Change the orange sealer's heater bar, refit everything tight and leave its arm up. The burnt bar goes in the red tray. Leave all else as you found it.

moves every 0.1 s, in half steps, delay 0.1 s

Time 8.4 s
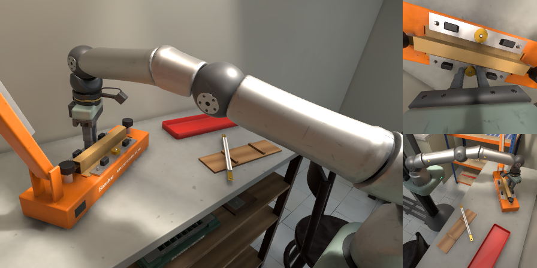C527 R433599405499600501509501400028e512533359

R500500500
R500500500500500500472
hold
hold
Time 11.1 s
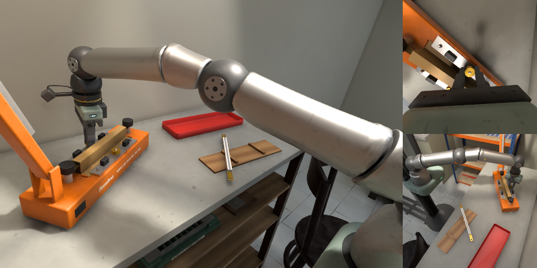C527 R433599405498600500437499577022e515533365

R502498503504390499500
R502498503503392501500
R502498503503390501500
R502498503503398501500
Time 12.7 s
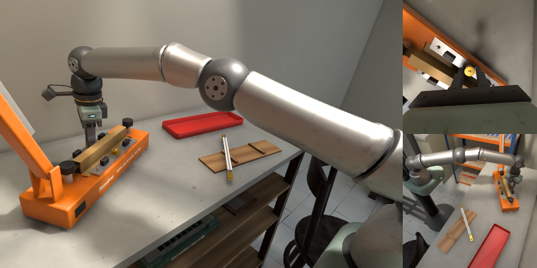C527 R433599405498600501452498587028e515532364

R500500500498610501500
R500500500498610501500
R500500500498610501500
R500500500497610499500
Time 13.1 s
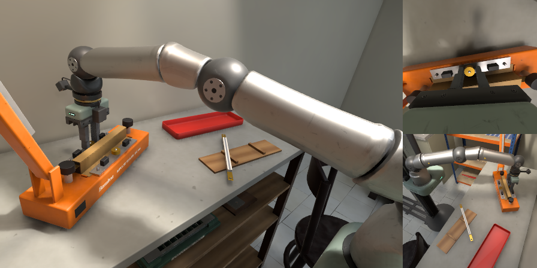C527 R433598405498600501533499594028e514532363

R500502500497610499500
R500502500498610501500
R500500500498610501500
R500500500498610501500
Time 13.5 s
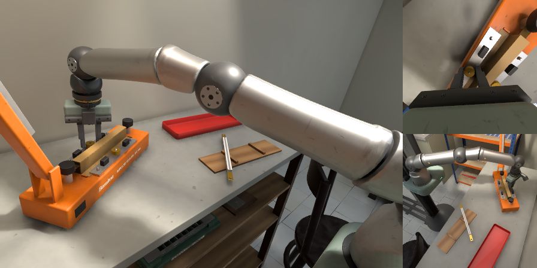C527 R433599405499600501596501528028e513533362

R500502500498610501500
R500498500498610501500
R500500500498610501500
R500502500498610501500
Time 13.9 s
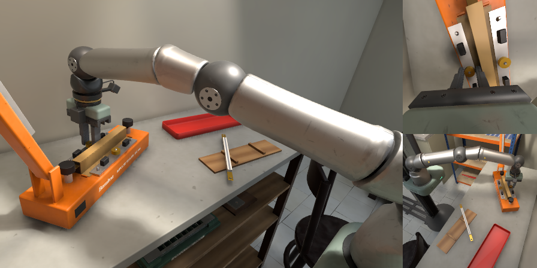C527 R433599405499600501590502455028e513533361

R500500500498610501500
R500500500500602500500
R500500500500562500500
R500500500500520500500
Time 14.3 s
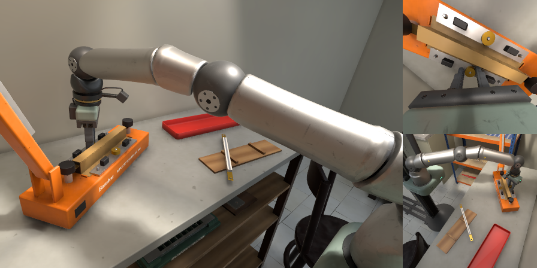C527 R433599405498600501527501404028e512533360

hold
R500500500500500500500
hold
R500500500500492500472
R500500500500452500500
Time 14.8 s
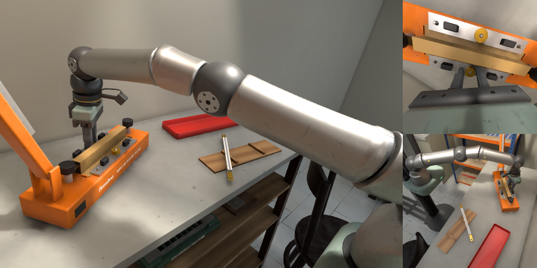C527 R433599405498600501509501400028e512533359

R501500502502412499500
R500500500502394499500
R500500500502390499500
R500500500502390499500
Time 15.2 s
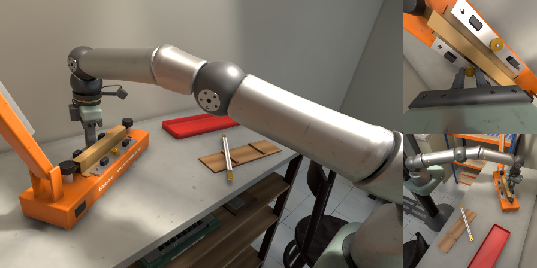C527 R433599405499600501552501414023e513533360

R500500500503390501500
R500500500503390501500
R502500499502390499500
R502500499502390499500
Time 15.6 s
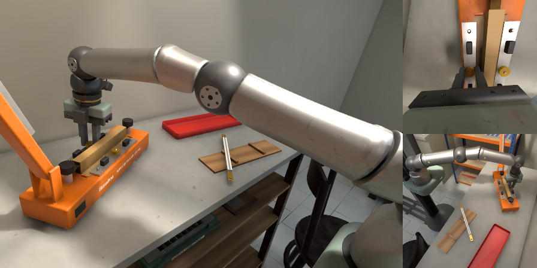C527 R433599405498600501600502493023e513533362

R502500499502390499500
R503500501502390499500
R503500501502390499500
R503500501503390498500
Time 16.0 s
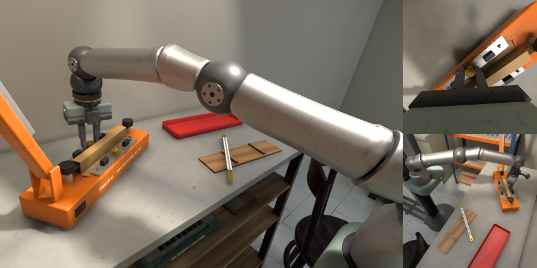C527 R433599405498600501579501562023e514533363

R503500501503390498500
R503500501503390498500
R503500501503390498500
R504500502503390498500
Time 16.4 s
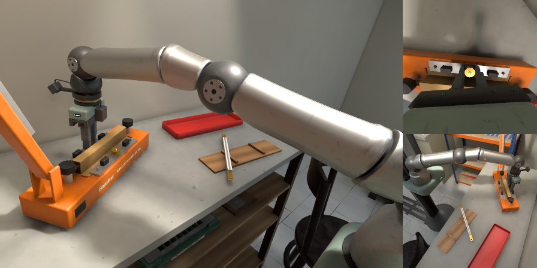C527 R433599405498600500495500600023e515533364

R504498502503390498500
R504498502504390499500
R504498502503390501500
R502498503504390499500
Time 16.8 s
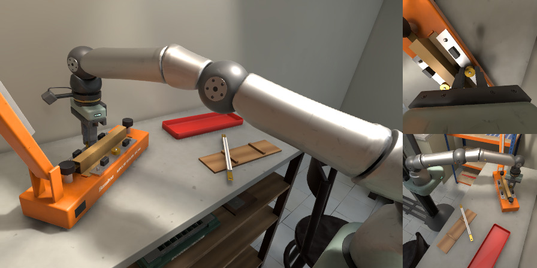C527 R433599405498600500422499563023e515533365

R502498503504390499500
R502498503502390499500
R502498503502398499500
R502498503503436501500
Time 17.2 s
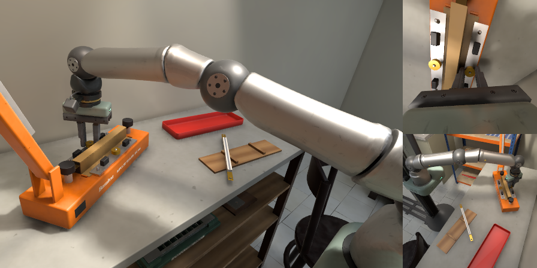C527 R433599405499600500401499483023e516533366

R502498503503486501510
R501498502500544500505
R501498502498590501500
R500500500498608501500
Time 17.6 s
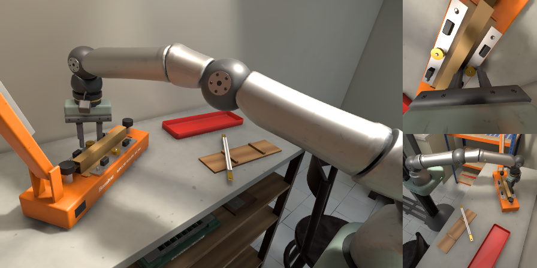C527 R433598405498600501405499470028e516533367

R500500500498610501500
R498500501498610501500
R500500500498610501500
R500502500497610499500
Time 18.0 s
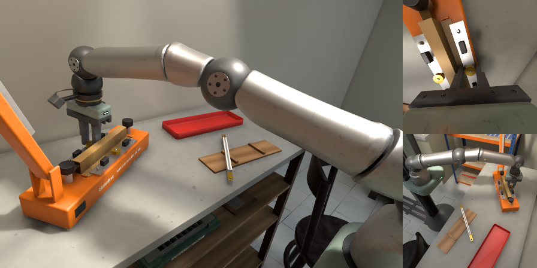C527 R433598405498600501409498542028e516532366

R499500498497610499500
R499502498500608500500
R500498500500608500500
R501500502498610501500
